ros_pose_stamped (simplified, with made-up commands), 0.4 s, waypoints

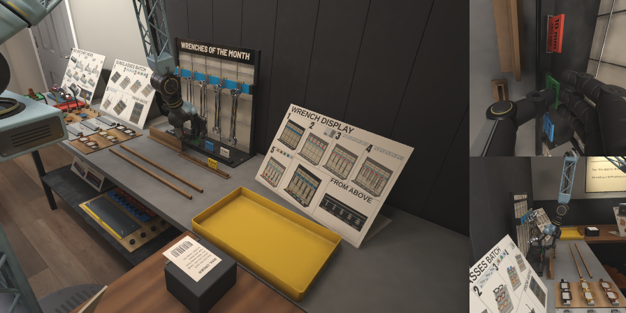R 682 -94 915, 42 -5 -91, 90 -13 42, 0, tips 0 0 170, 30 27 179, 0 22 180, -30 27 179. Camera -171 -827 1437, 75 46 -48, 53 -84 3
pose: {position: {x: 0.6816, y: -0.0944, z: 0.9153}, orientation: {x: 0.737, y: 0.641, z: 0.144, w: 0.162}}
gripper: {position: 0.0000}
thumb: {thumb_x: 0.0000, thumb_y: -0.0001, thumb_z: 0.1696}
index: {index_x: 0.0303, index_y: 0.0267, index_z: 0.1786}
middle: {middle_x: 0.0000, middle_y: 0.0218, middle_z: 0.1801}
ring: {ring_x: -0.0303, ring_y: 0.0269, ring_z: 0.1786}

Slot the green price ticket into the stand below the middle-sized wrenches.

pose: {position: {x: 0.6814, y: -0.0936, z: 0.9094}, orientation: {x: 0.736, y: 0.641, z: 0.145, w: 0.161}}
thumb: {thumb_x: 0.0000, thumb_y: 0.0010, thumb_z: 0.1691}
index: {index_x: 0.0303, index_y: 0.0271, index_z: 0.1788}
middle: {middle_x: 0.0000, middle_y: 0.0180, middle_z: 0.1790}
ring: {ring_x: -0.0303, ring_y: 0.0271, ring_z: 0.1788}
